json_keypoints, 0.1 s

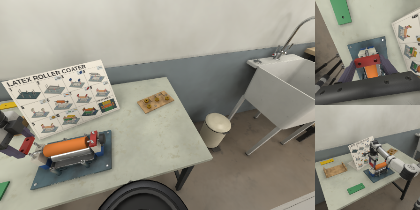R 582 379 160, 0 1 -100, 100 -1 0, 67. Base. Head -15 45. Camera 248 -21 579, 68 -19 -71, -26 -96 0
{"arm": {"points": [581.5, 378.1, 279.8, 537.8, 379.5, 159.8, 625.2, 379.0, 159.8]}, "base": [0.0, 0.0, 0.000], "head": [-0.268, 0.788]}

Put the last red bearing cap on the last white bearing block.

{"arm": {"points": [581.5, 378.2, 277.9, 543.8, 379.7, 157.9, 619.2, 379.2, 157.9]}, "base": [0.2, 0.2, 0.000]}
